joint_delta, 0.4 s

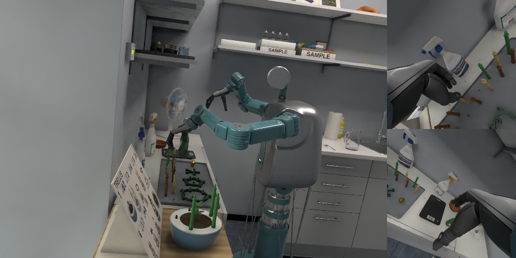R joints 86 66 -36 132 81 -107 55, 411 -291 347, 0 0 -100, 100 0 0, 96, tips 15 -12 123, 21 106 124, 4 106 125. L joints 86 44 -75 104 50 -77 57, 582 188 184, 3 1 -100, -100 5 -3, 21, tips 15 -29 124, 21 -64 125, 4 -64 125. Torso joints 283. Base. Camera 408 1713 607, 6 -98 -20, -99 -9 12

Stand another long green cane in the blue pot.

R500500500500500500500500 L510347485352487539453499t500500500i500500500m500500500 B500500500
